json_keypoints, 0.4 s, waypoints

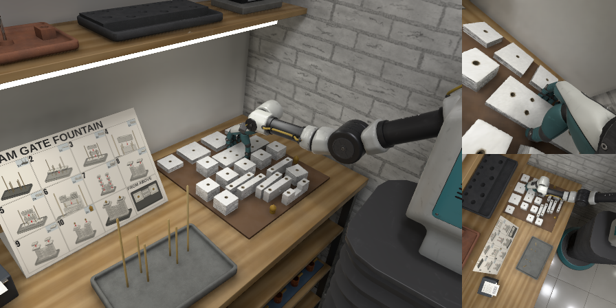R 681 -254 826, 0 0 -100, 100 -10 0, 70, tips 15 5 125, 21 89 125, 4 89 125, -13 89 121, -27 87 109. Base. Camera 31 666 1575, 49 -66 -56, -78 -63 6
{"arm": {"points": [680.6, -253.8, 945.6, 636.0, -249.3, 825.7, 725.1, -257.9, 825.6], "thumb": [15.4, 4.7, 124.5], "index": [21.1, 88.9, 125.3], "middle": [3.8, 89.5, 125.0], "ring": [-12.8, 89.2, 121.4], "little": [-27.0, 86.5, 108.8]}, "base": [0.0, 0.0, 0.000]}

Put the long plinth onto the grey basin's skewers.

{"arm": {"points": [680.4, -253.7, 973.2, 643.1, -249.9, 853.2, 717.6, -257.1, 853.2], "thumb": [14.9, 25.3, 123.2], "index": [21.1, 76.1, 124.5], "middle": [3.9, 83.4, 124.4], "ring": [-12.6, 85.8, 121.2], "little": [-28.0, 85.5, 108.8]}}
